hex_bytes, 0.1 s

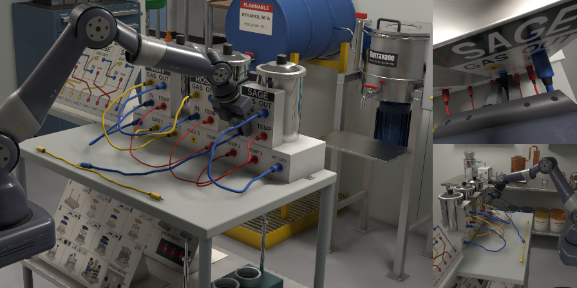R 87 581 1840, 35 85 38, 73 1 -68, 15. Base. Camera 703, 1 32 95, 100 -2 0

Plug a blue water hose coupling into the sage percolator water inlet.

7FE7FC7FF8047F97FDC4E800800800
